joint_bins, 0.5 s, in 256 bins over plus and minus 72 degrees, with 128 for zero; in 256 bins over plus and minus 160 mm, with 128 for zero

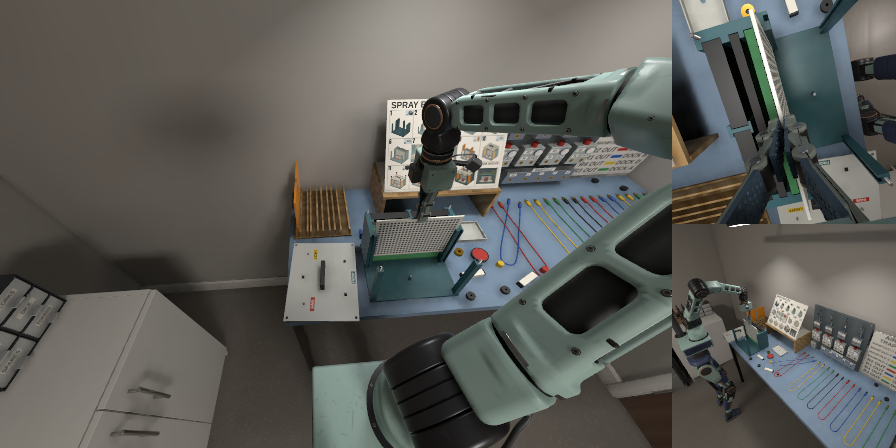R joints 75 40 80 112 -49 70 115, 435 -141 248, -1 -10 -99, -100 0 1, 3. Torso joints 434. Base. Head -5 49. Camera -2 129 728, 66 -5 -75, -8 -100 0

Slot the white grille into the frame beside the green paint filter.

123 132 119 133 121 120 134 0 128 128 128 128 128 128
